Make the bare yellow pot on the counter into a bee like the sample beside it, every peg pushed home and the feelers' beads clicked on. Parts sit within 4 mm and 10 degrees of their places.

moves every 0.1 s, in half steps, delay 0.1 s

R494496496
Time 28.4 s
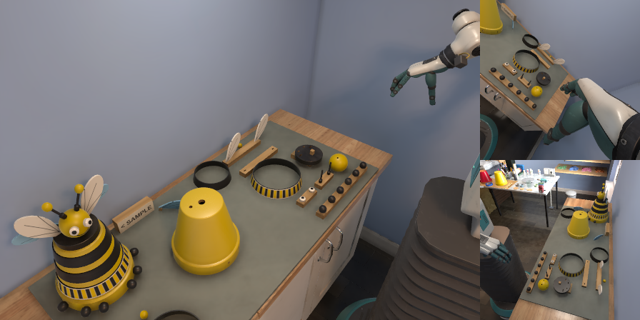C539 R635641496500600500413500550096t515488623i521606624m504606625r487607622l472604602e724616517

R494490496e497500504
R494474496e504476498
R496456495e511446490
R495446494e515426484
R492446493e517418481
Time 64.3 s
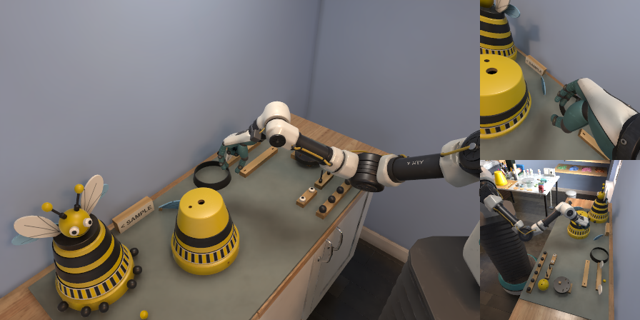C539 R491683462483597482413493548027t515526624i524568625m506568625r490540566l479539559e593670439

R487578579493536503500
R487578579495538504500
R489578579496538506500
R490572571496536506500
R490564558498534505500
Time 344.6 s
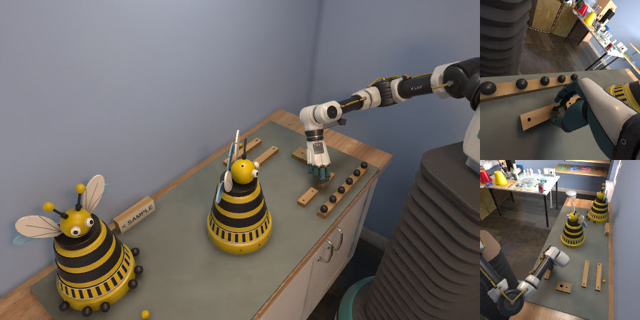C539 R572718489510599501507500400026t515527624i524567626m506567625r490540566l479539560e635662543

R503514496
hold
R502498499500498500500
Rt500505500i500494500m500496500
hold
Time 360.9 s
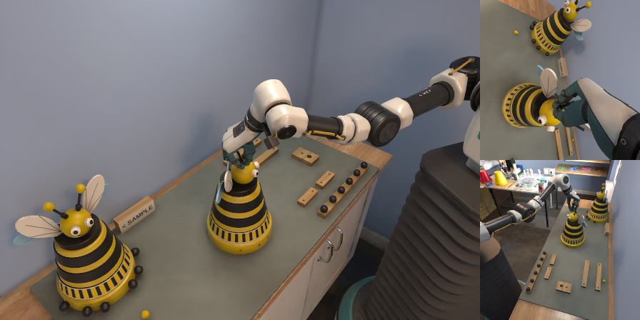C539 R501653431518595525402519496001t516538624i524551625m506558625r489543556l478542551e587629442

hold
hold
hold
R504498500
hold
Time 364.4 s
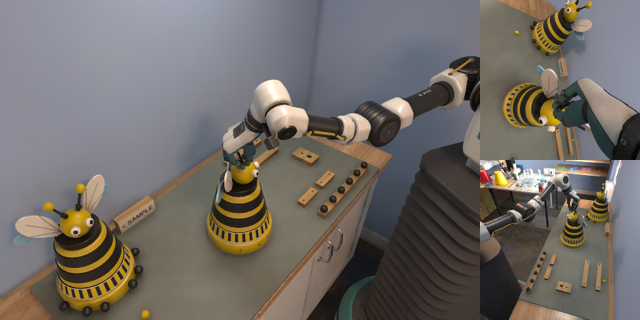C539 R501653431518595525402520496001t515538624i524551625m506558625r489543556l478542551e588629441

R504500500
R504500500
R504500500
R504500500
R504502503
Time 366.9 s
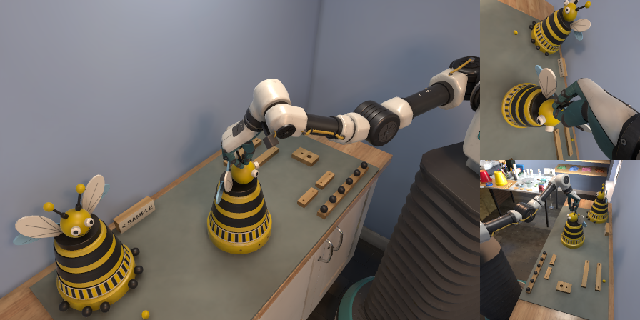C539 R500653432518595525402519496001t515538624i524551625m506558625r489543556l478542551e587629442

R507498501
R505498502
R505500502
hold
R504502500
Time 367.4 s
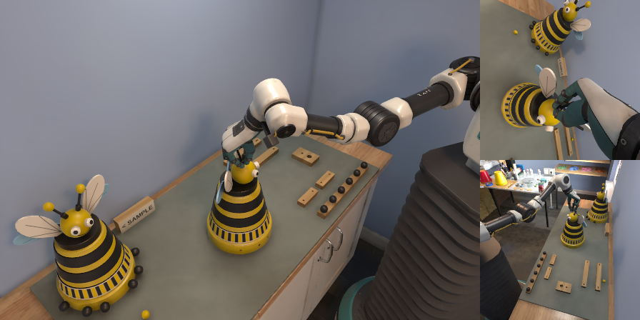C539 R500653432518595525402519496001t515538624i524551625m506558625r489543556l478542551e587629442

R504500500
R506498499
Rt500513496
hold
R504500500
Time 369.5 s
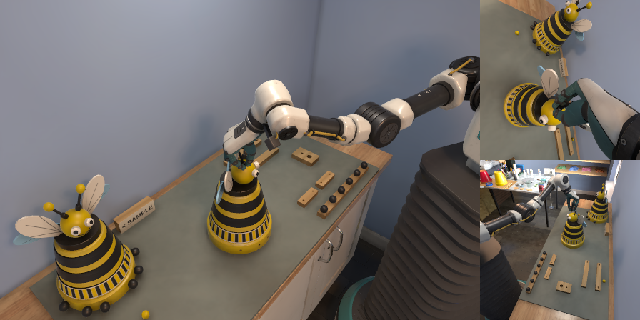C539 R501654431518595525402520496001t516538624i524551625m506558625r489543556l478542551e588630441

R503500501
R504502503
hold
hold
hold
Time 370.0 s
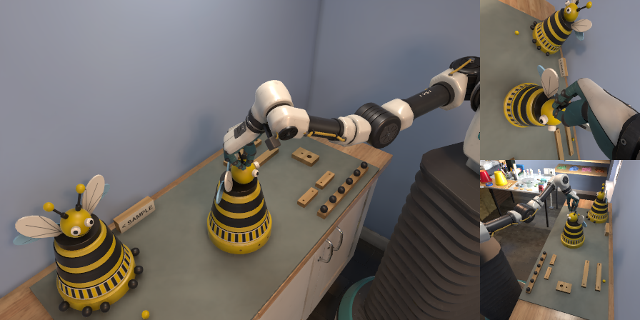C539 R501654431518595525402519496001t516538624i524551625m506558625r489543556l478542551e588630441

hold
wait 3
R504500500t499514495
hold
hold
hold
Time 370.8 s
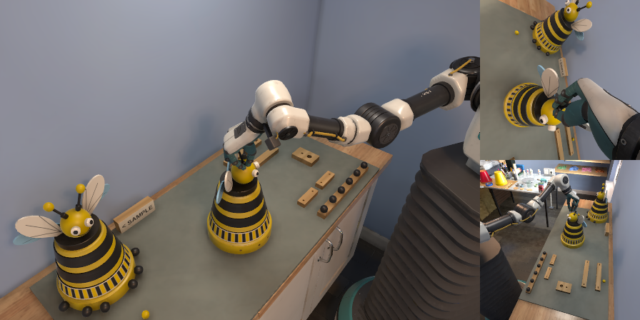C539 R501654431518595525402519496001t516538624i524551625m506558625r489543556l478542551e588630441

R504500503
R503498501
R499496498
hold
R501496497
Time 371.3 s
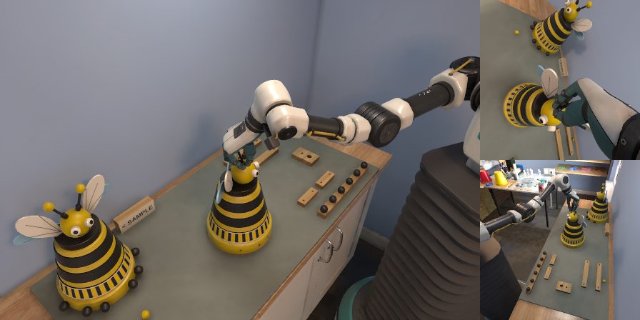C539 R501654431518595525402520496001t516538624i524551625m506558625r489543556l478542551e587629441

R501496497
R504496498
R504498498
hold
R504500500
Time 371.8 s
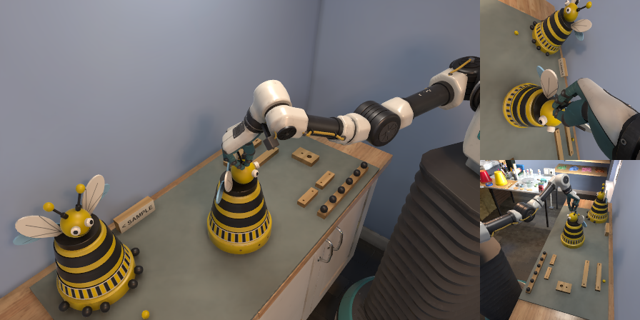C539 R501654431518595525402520496001t516538624i524551625m506558625r489543556l478542551e588629441

R506500499
hold
R504502500
R502500499
R500498500
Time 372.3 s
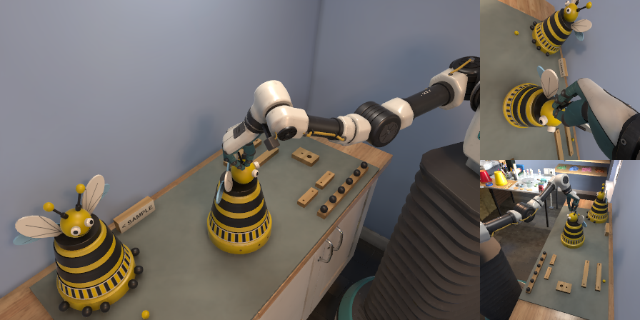C539 R501654431518595525402519496001t516538624i524551625m506558625r489543556l478542551e588629441

hold
R502494499
R500494500
hold
R500492500
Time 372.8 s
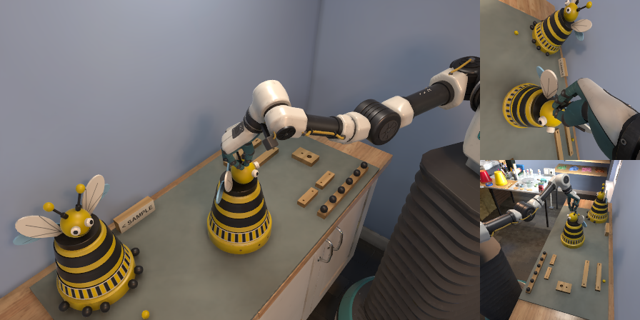C539 R500653431518595525402520496001t516538624i524551625m506558625r489543556l478542551e587627441

R502490499
R502494499
R504498500
R504500500
R504500500
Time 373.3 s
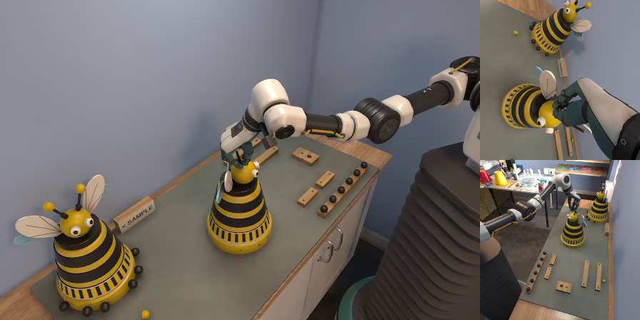C539 R500653431518595525402520496001t516538624i524551625m506558625r489543556l478542551e587627442

R503500501
R503500501
R505502502
hold
R506500499
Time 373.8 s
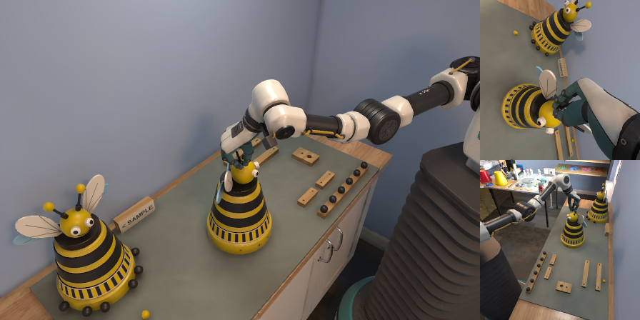C539 R500653431518595525402519496001t516538624i524551625m506558625r489543556l478542551e587628442

R504496500
R504496503
R505496502
R507494501
hold
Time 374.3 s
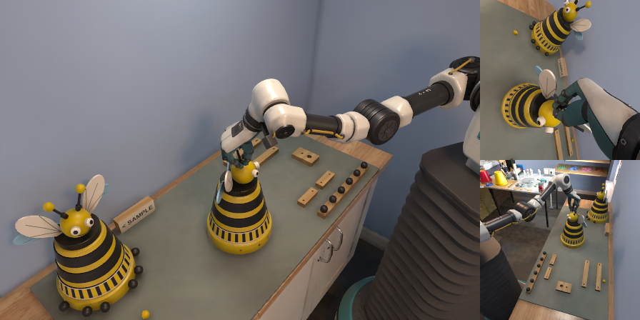C539 R500653432518595525402520496001t516538624i524551625m506558625r489543556l478542551e587628442

R504492500
R504492500
hold
hold
R504500500
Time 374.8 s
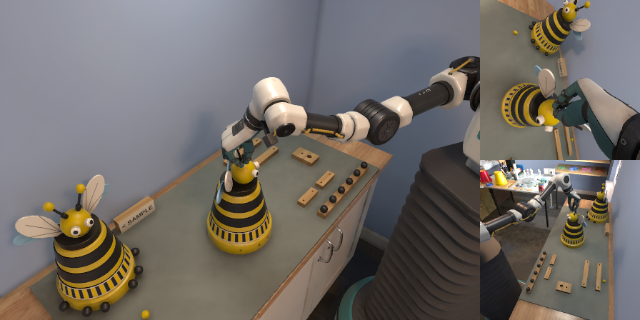C539 R500653432518595525402520496001t516538624i524551625m506558625r489543556l478542551e587628442

hold
R503500501
R503500501
hold
R504502500
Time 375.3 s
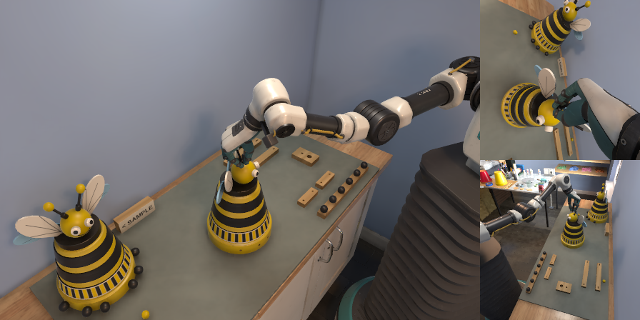C539 R500653432518595525402519496001t516538624i524551625m506558625r489543556l478542551e587628442

hold
R505504502
hold
R503502501
hold
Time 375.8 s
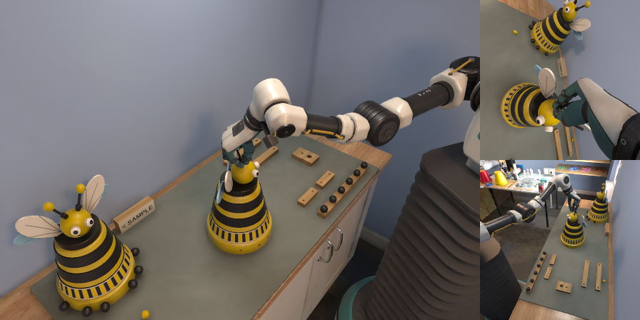C539 R500653432518595525402519496001t516538624i524551625m506558625r489543556l478542551e587629442

Rt499515494
R504500500
hold
hold
R504502500
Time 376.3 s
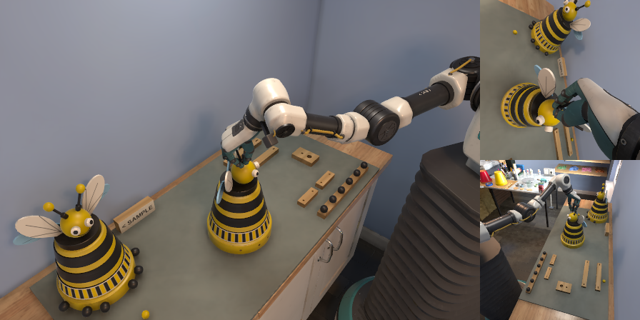C539 R500653433518595525402519496001t516539624i524551625m506558625r489543556l478542551e587628442

R505502497
R508498498
R508498498
R508498498
R507496497
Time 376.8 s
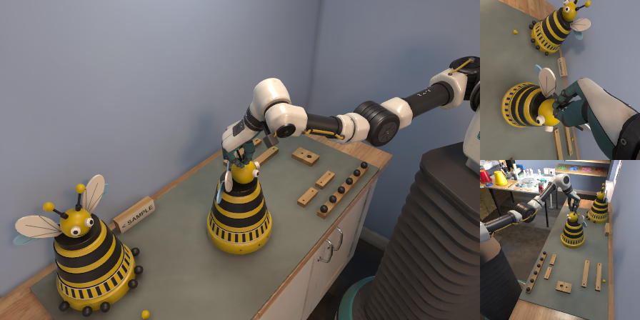C539 R500653432518595525402519496001t516539624i524551625m506558625r489543556l478542551e587629442

R507496497
R507494497
R507494497
hold
R504496500
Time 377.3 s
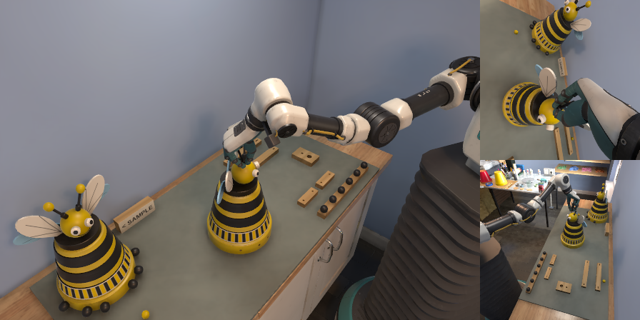C539 R501653432518595525402520496001t516539624i524551625m506558625r489543556l478542551e588630442

R504498500
R504500500
R504500500
R503502501
hold
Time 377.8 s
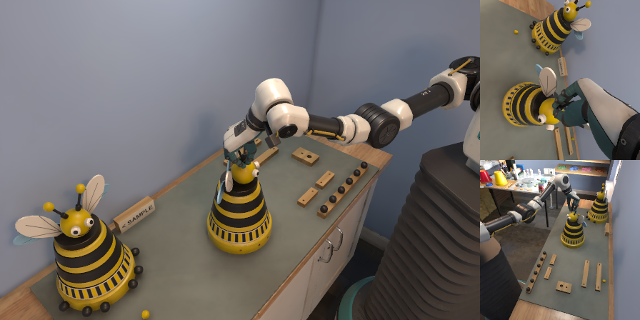C539 R501653432518595525402519496001t516539624i524551625m506558625r489543556l478542551e588630442

R503500501
hold
hold
hold
R503490496
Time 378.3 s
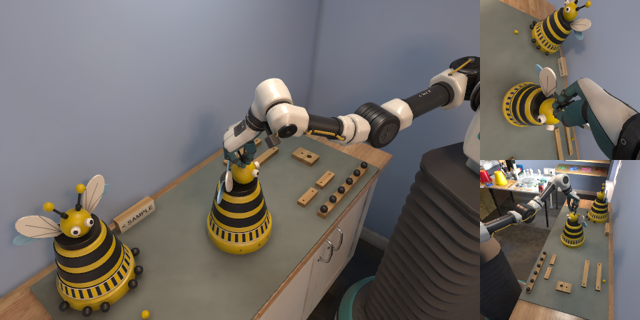C539 R501653432518595525402519496001t516539624i524551625m506558625r489543556l478542551e588630442

R502486495
R502486495
hold
hold
hold
hold
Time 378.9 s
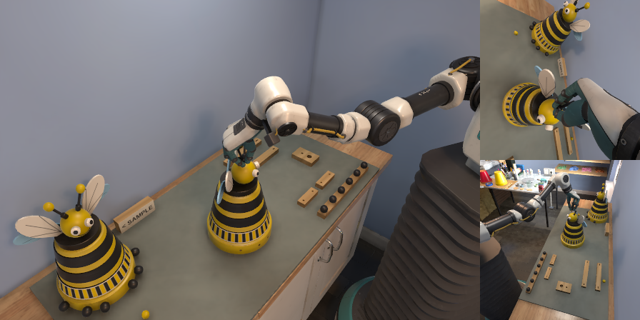C539 R501652432518595525402520496001t516539624i524551625m506558625r489543556l478542551e587628441

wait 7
R504496498
R499496498501500502500
R496496497502498504500
R496496497502498504500
hold
R502498499
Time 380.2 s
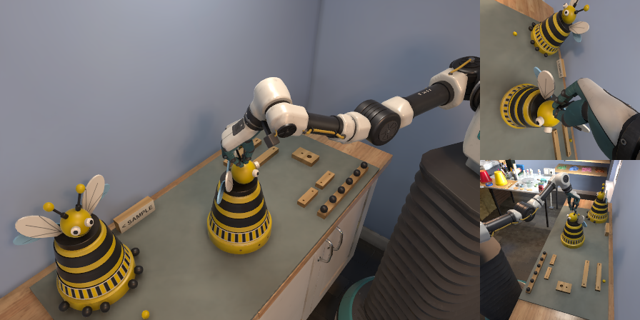C539 R500652431516595526402518495001t516539624i524551625m506558625r489543556l478542551e587628441

hold
R503500501
R504500500
R504500500
hold
R504498500
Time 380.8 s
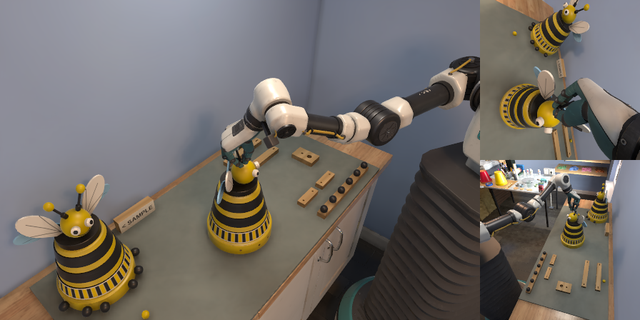C539 R500652432516595526402518495001t516539624i524551625m506558625r489543556l478542551e587628441

R504498500
R504500500
hold
R503498501
R503498501
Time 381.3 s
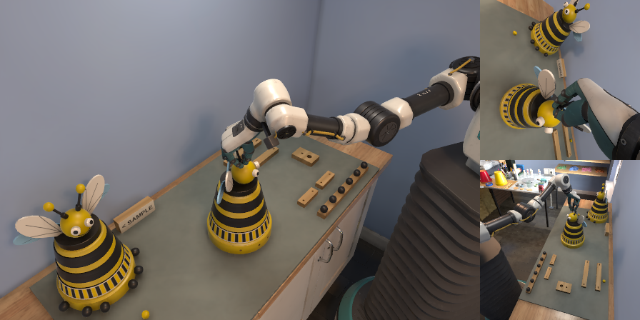C539 R500653432516595526402518495001t516539624i524551625m506558625r489543556l478542551e587629442

hold
R504500500
hold
hold
R504502500
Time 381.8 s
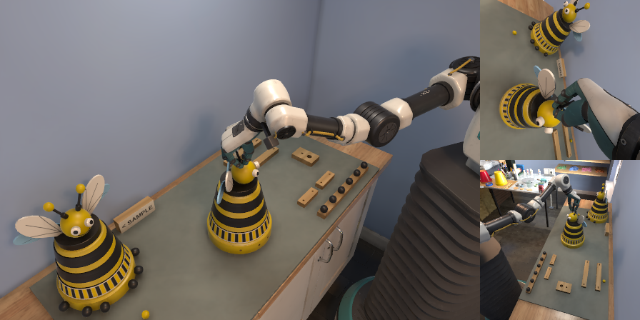C539 R500653432516595526402518495001t516539624i524551625m506558625r489543556l478542551e587630442

R503504501
R504506503
R504506503
R504508503
R504496498
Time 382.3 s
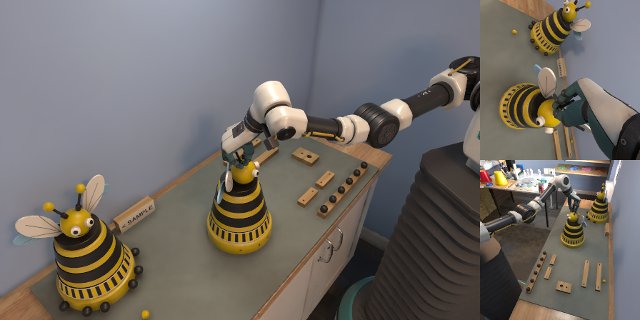C539 R500654433516595526402518495001t516539624i524551625m506558625r489543556l478542551e588631442

hold
hold
hold
R504496498
hold
